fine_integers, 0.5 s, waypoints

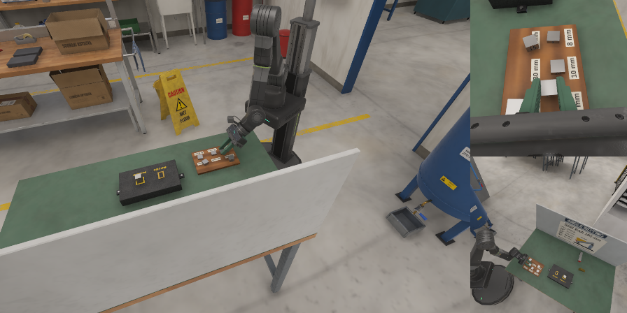R 569 107 39, 65 -30 -69, -42 -91 0, 23. Base. Camera 1087 706 816, -49 -49 -72, -70 71 -1
56883,10711,3903,26815,-5824,11394,2279,0,0,0

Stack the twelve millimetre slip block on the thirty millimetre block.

75492,4782,8836,25573,-6362,10691,28,2,-26,2
